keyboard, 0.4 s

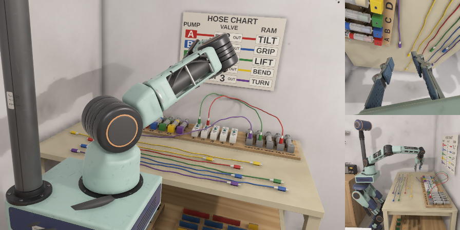R -43 336 1185, -55 83 4, 17 16 -97, 50. Camera 1295, 2 31 95, 100 -7 0

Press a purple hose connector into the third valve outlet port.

> a57 f65 w14 k8 e10 j12
